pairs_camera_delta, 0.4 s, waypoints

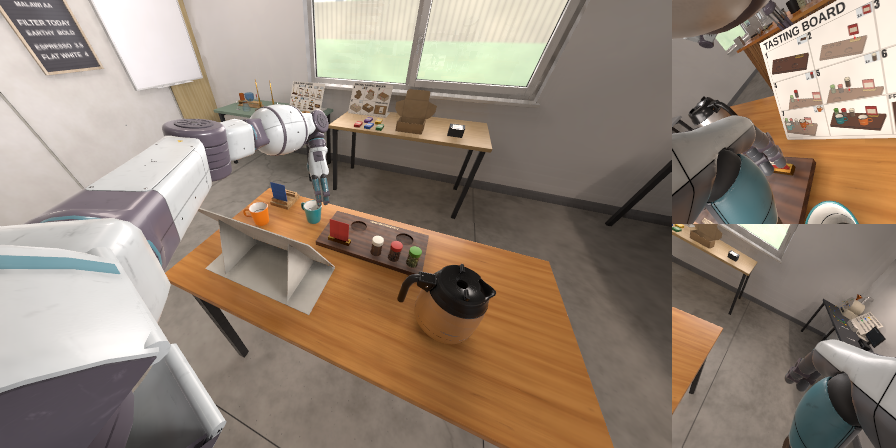R 679 224 -28, 0 75 66, 63 -51 58, 119, tips 21 -14 152, 30 130 154, 6 130 155. L -69 -120 877, 1 76 65, -27 -63 73, 92, tips 21 -1 154, 30 -114 155, 6 -114 155. Base. Head 39 41. Camera 1448, 0 -75 -66

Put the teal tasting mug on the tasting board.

R: position x=+1 y=+0 z=+1 rotation rx=-0.1 ry=+0.0 rz=+0.1 | L: position x=-32 y=+13 z=+50 rotation rx=+0.8 ry=-1.0 rz=-0.3 grip=-1 thumb thumb_x=+0 thumb_y=+0 thumb_z=+0 index index_x=+0 index_y=+0 index_z=+0 middle middle_x=+0 middle_y=+0 middle_z=+0 | base forward=+0 left=+0 turn_left=+0.0
